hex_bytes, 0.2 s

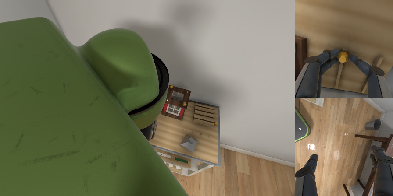R 405 887 -250, 43 90 2, 90 -43 3, 126, tips 0 -75 146, 12 74 147, -12 74 147. L 10 955 589, 3 100 -1, -98 3 18, 25, tips 0 22 145, 12 -20 147, -12 -19 147. Base. Head 68 55. Camera 998, 0 82 58, 100 0 0

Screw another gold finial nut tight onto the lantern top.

8008008008008008000008008008008008008008008008007FB800800800800800DD38007E380080082180080082A801800800800800800
